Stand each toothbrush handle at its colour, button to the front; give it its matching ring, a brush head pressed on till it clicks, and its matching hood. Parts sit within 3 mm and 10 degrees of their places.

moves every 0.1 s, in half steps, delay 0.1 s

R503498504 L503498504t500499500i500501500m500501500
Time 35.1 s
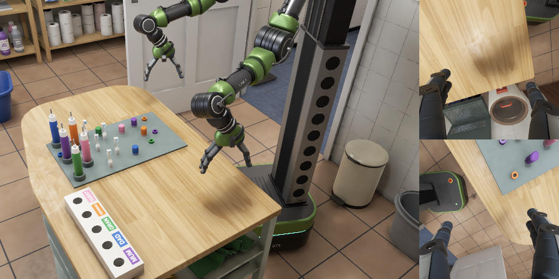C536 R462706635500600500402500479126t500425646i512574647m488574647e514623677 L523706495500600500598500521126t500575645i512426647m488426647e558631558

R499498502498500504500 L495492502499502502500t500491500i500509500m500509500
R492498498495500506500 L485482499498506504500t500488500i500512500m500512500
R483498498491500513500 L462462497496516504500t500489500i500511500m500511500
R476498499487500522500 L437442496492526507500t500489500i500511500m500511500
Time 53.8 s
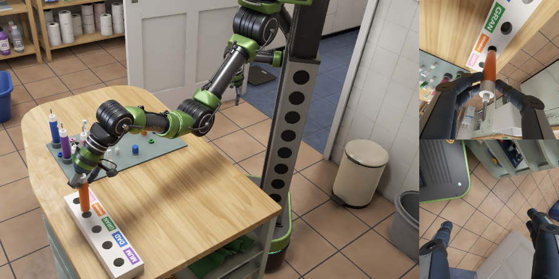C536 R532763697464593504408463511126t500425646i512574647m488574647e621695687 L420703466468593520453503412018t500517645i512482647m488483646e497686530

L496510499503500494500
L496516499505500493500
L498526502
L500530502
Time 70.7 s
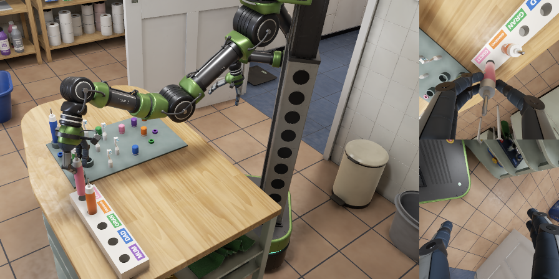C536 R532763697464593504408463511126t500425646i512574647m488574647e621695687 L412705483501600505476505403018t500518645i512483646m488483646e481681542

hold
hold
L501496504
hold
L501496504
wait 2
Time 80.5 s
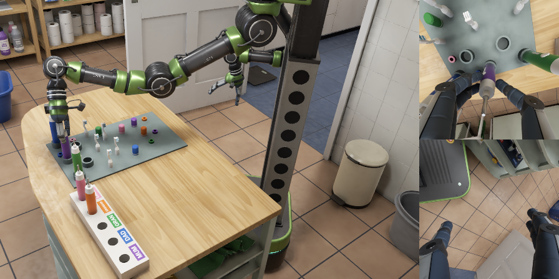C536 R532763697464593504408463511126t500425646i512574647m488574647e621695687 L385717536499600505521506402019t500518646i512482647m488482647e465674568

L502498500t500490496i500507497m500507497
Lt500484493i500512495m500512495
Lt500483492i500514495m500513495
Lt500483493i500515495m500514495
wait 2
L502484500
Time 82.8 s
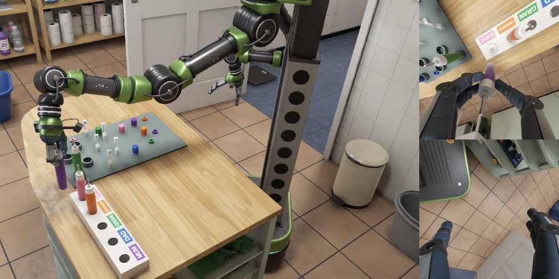C536 R532763697464593504408463511126t500425646i512574647m488574647e621695687 L401698478500600506502506400018t500517645i512482647m488482647e471662538

L577490387500514502500
L583492392500514502500
L586494396500512502500
L592496401500512500500
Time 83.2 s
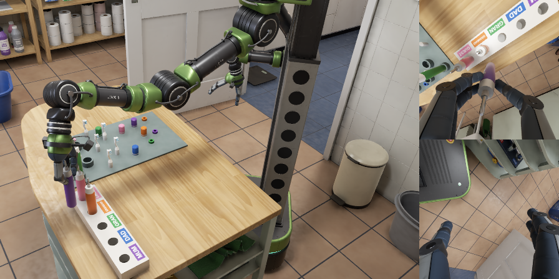C536 R532763697464593504408463511126t500425646i512574647m488574647e621695687 L415697459500600506494506400018t500517645i512482647m488482647e479662528

L597496404498512500500
L603498409498512500500
L607502411498512500500
L610506418500512500500
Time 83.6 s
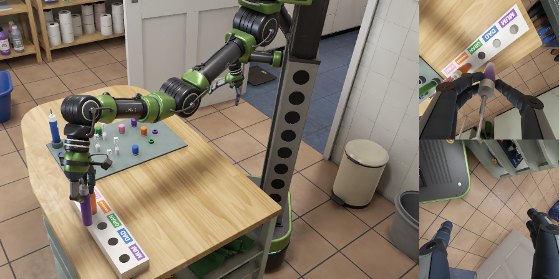C536 R532763697464593504408463511126t500425646i512574647m488574647e621695687 L431697442501600505487506401018t500517645i512482647m488482647e488664520

L609510422500512500500
L604514433500510500500
L592518444500508500500
L568524461500506500500
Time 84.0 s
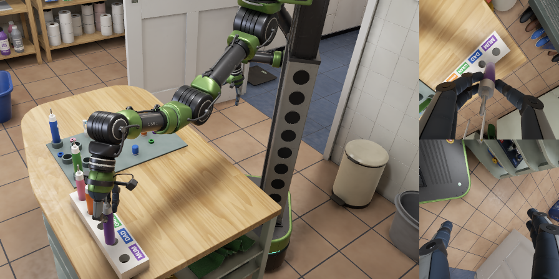C536 R532763697464593504408463511126t500425646i512574647m488574647e621695687 L448700430501600506481506402018t500517645i512482647m488482647e497666514

L546526476
L521522491
L510514499
hold
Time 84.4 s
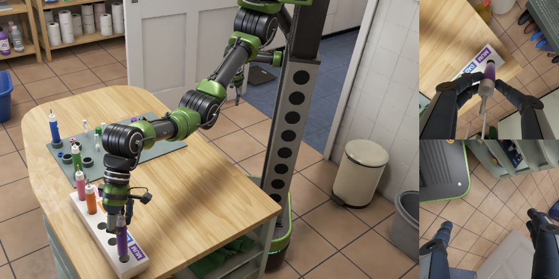C536 R532763697464593504408463511126t500425646i512574647m488574647e621695687 L454704427501600506479506402018t500517645i512482647m488482647e500668513

L502500502t500485494i500516494
hold
L502498502
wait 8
L502496502500502500500
L502498500
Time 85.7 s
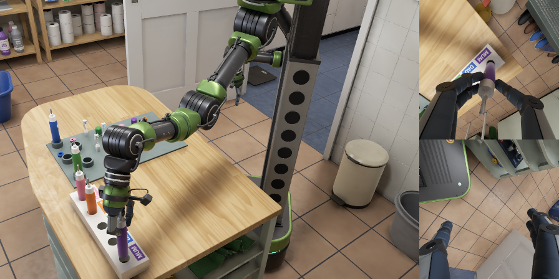C536 R532763697464593504408463511126t500425646i512574647m488574647e621695687 L454705427501600506480506402018t500517645i512482647m488482647e501668513

L502498500502504498500
L502502500
L502506500502502498500
L502510500
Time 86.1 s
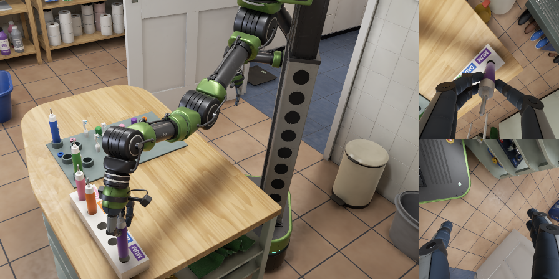C536 R532763697464593504408463511126t500425646i512574647m488574647e621695687 L454705427502600507478507403018t500517645i512482647m488482647e500667512

L502510502
L502512502
L502512502
L502512502
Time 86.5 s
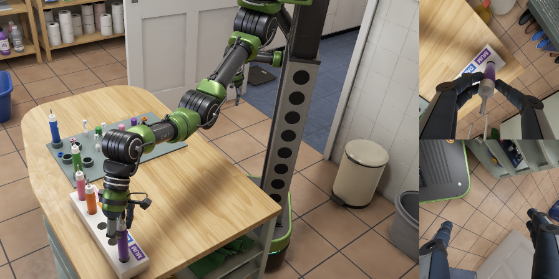C536 R532763697464593504408463511126t500425646i512574647m488574647e621695687 L454708426502600507478508403018t500517645i512482647m488482647e500667512

L502512502
L502512502
L502510502
L502510502
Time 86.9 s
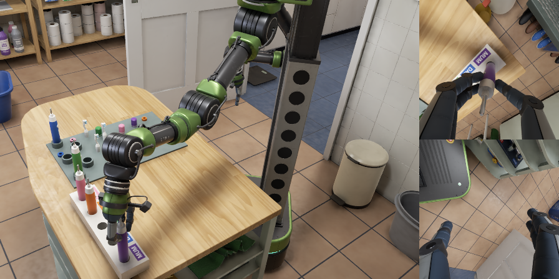C536 R532763697464593504408463511126t500425646i512574647m488574647e621695687 L454710426502600507478508403018t500517645i512482647m488482647e501668513

L504512503
L504512503
L502512502
L502510502
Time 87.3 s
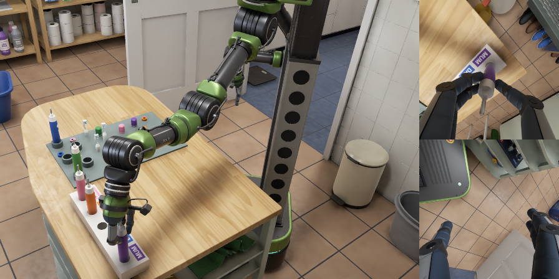C536 R532763697464593504408463511126t500425646i512574647m488574647e621695687 L454713426502600507478507403018t500517645i512482647m488482647e501669513

L502510502
L502510502
L502512502
L502512502
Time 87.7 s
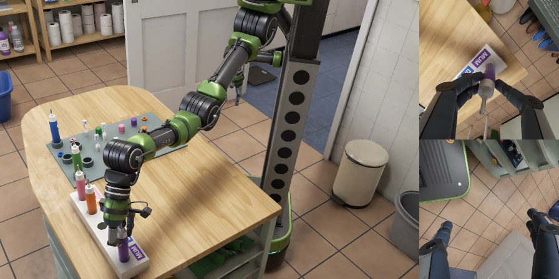C536 R532763697464593504408463511126t500425646i512574647m488574647e621695687 L454715426502600507478508403018t500517645i512482647m488482647e501669513

L502512502
hold
hold
hold
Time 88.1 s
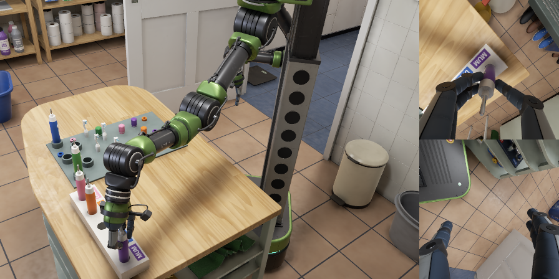C536 R532763697464593504408463511126t500425646i512574647m488574647e621695687 L454717427502600507478507403018t500517645i512482647m488482647e501669513

L502498502t500488496i500513495m500511496
Lt500495499i500505499m500504499
Lt500501500i500499500m500499500
Lt500502500i500498500m500498500
Lt500503500i500497500m500497500
Lt500503500i500496500m500496500
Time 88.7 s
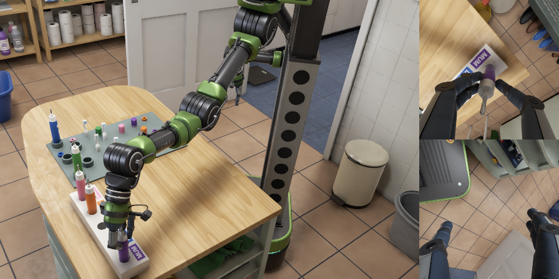C536 R532763697464593504408463511126t500425646i512574647m488574647e621695687 L454717427502600507478507403022t500519645i512480647m488480647e501669513

hold
Lt500502500m500499500
Lt500502500
hold
Lt500503500i500498500m500498500
Lt500506500i500495499m500495500
hold
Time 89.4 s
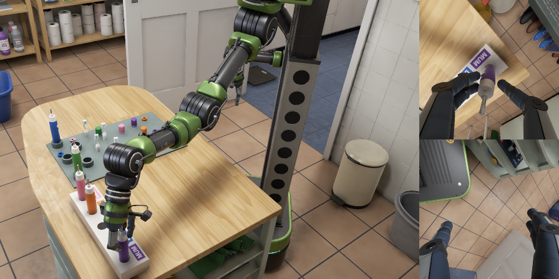C536 R532763697464593504408463511126t500425646i512574647m488574647e621695687 L454717427502600507478507403034t500526646i512475647m488475647e501669513

hold
Li500499500
hold
L502494502
L502484502
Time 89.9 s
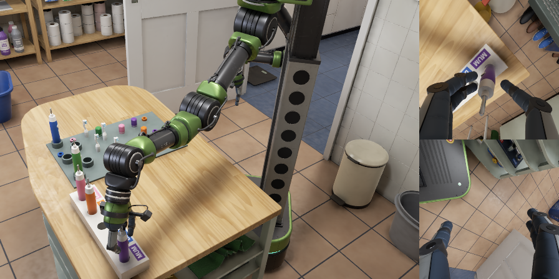C536 R532763697464593504408463511126t500425646i512574647m488574647e621695687 L454717427502600507478507403040t500529646i512472646m488472647e501669513

L502468502
L496446512
L487428524500502500500
L469424552500504500500
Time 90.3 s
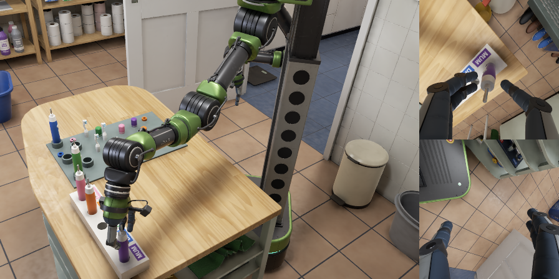C536 R532763697464593504408463511126t500425646i512574647m488574647e621695687 L453710428502600507478507403040t500529646i512472646m488472647e500669514

L451432580500506500500
L436446604500506500500
L428456616500508500500
L426462619500508500500
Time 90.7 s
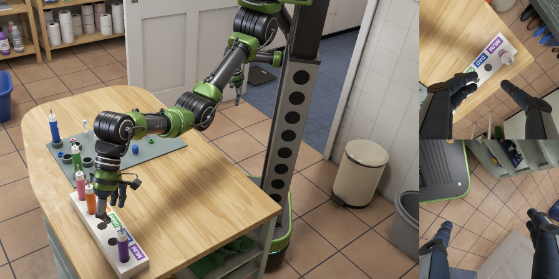C536 R532763697464593504408463511126t500425646i512574647m488574647e621695687 L443700443502600506474507404040t500529646i512472646m488472647e495674520

L428468620500508500500
L428474620502508500500
L426478619502508500500
L426480619502508500500
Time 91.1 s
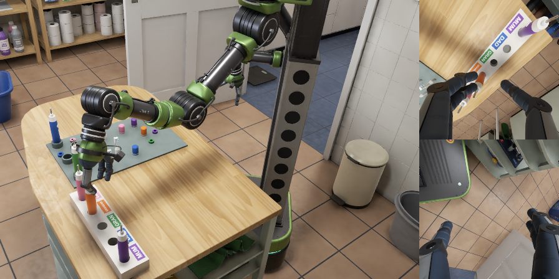C536 R532763697464593504408463511126t500425646i512574647m488574647e621695687 L429695465502600506469507405040t500529646i512472646m488472647e489679530

L425482621500508500500
L425482621500508500500
L425484621500508500500
L425486621500508500500
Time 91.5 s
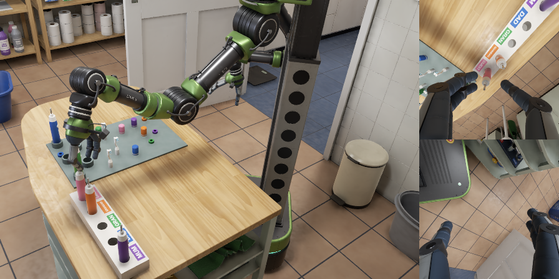C536 R532763697464593504408463511126t500425646i512574647m488574647e621695687 L418693483503600506465506407040t500529646i512472646m488472647e482680540

L425488621500508500500
L425490621500506500500
L425490621500508502500
L426492619500508502500
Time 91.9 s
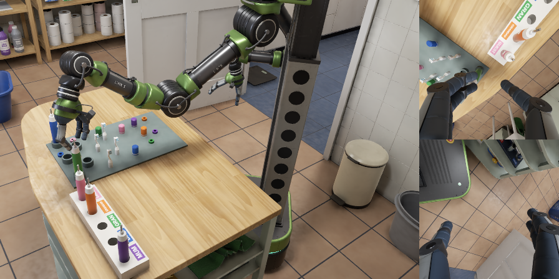C536 R532763697464593504408463511126t500425646i512574647m488574647e621695687 L403692505503600505460506408040t500529646i512472646m488472647e475680550

L425494621500508502500
L425496621500508500500
L425498621500508500500
L425498621500508500500
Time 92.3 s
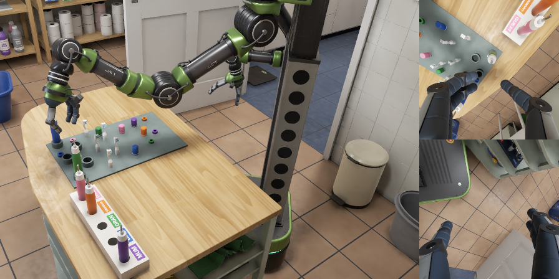C536 R532763697464593504408463511126t500425646i512574647m488574647e621695687 L391691523503600505457506410040t500529646i512472646m488472647e469676560

L425500621500508502500
L425506621500508502500
L428508620500508502500
L433514610500506502500
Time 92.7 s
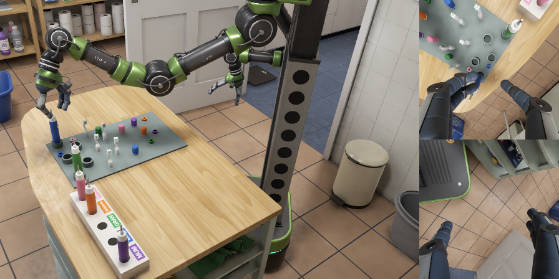C536 R532763697464593504408463511126t500425646i512574647m488574647e621695687 L378692543503600505453505412040t500529646i512472646m488472647e463671570

L441518597500506502500
L456522573
L471524549
L486520526500502502500
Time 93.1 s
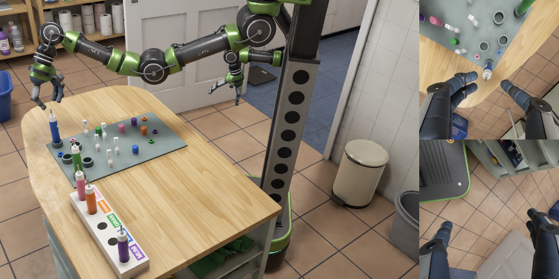C536 R532763697464593504408463511126t500425646i512574647m488574647e621695687 L370696557503600504450505413040t500529646i512472646m488472647e459665577

L494516511
hold
hold
hold
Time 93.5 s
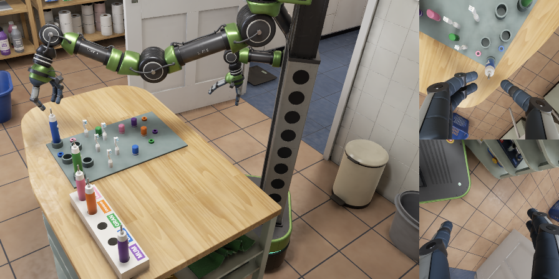C536 R532763697464593504408463511126t500425646i512574647m488574647e621695687 L369698558502600504450505414040t500529646i512472646m488472647e459665578

hold
hold
hold
L504500499
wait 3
